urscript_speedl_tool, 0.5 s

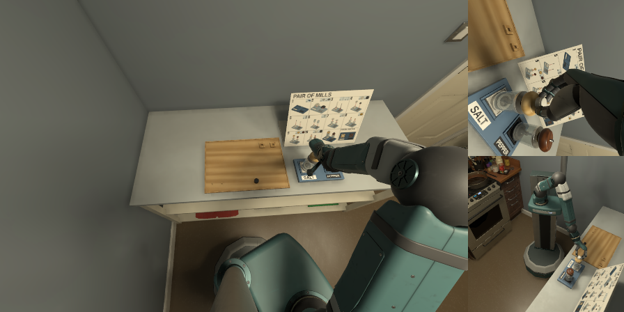R 383 703 388, 47 87 12, -25 0 97, 19, tips 15 30 124, 24 63 125, 6 65 125. Base. Head 62 62. Camera 885, 0 88 47, 100 0 0

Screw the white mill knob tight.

speedl(in_tool([-0.006, 0.001, 0.000, 0.27, 0.84, 1.02]), a=5)
rq_move(245)
set_thumb([-0.002, -0.002, 0.000])
set_index([0.000, 0.000, 0.000])
set_middle([0.000, 0.000, 0.000])
set_base([0.000, 0.000, 0.000])
set_head([0.00, 0.00])
